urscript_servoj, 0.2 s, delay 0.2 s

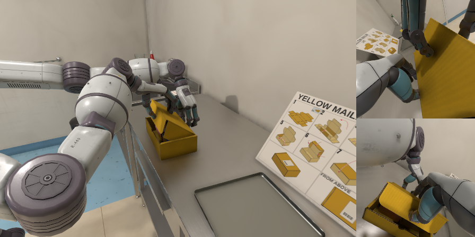R joints 91 28 -67 102 28 -85 64, 827 -3 156, 22 0 -98, 98 -2 22, 53, tips 21 21 153, 30 95 154, 6 95 154. L joints 98 6 -51 30 83 -79 -67, 953 11 70, 1 1 -100, -13 99 1, 34, tips 20 -31 153, 30 -85 155, 6 -86 154. Torso joints 482. Base. Camera 579 -737 523, 36 81 -46, 91 -41 -2
servoj([1.5863, 0.4829, -1.1635, 1.7757, 0.4811, -1.4811, 1.1206]) # right
rq_move(140) # right
set_thumb([0.021, 0.021, 0.153]) # right
set_index([0.030, 0.095, 0.154]) # right
set_middle([0.006, 0.095, 0.154]) # right
servoj([1.7028, 0.1007, -0.8814, 0.5253, 1.4457, -1.3716, -1.1765]) # left
rq_move(182) # left
set_thumb([0.020, -0.031, 0.153]) # left
set_index([0.030, -0.085, 0.155]) # left
set_middle([0.006, -0.086, 0.154]) # left
set_torso([0.482])
set_base([0.000, 0.000, 0.0000])

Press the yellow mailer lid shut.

servoj([1.5232, 0.5149, -1.2119, 1.8608, 0.2600, -1.4274, 1.2090]) # right
rq_move(153) # right
set_thumb([0.022, 0.026, 0.153]) # right
set_index([0.030, 0.092, 0.154]) # right
set_middle([0.006, 0.092, 0.154]) # right
servoj([1.7012, 0.1022, -0.8814, 0.5298, 1.4450, -1.3693, -1.1720]) # left
set_thumb([0.024, -0.031, 0.153]) # left
set_base([0.000, 0.000, 0.0001])
